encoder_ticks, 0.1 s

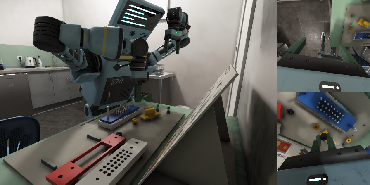R joints 146 45 -109 115 -73 82 6, 456 -197 112, 1 0 -100, -87 50 -1, 21. L joints 160 41 -87 109 -50 107 -105, 371 177 322, 0 0 -100, 0 -100 0, 110. Torso joints 378. Base. Camera 898 -627 282, -69 69 -23, 70 71 2
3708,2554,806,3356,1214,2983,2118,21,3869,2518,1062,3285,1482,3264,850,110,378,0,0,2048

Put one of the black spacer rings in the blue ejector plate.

3737,2536,830,3444,1248,2976,2220,0,3868,2518,1061,3286,1482,3264,850,110,379,0,0,2048
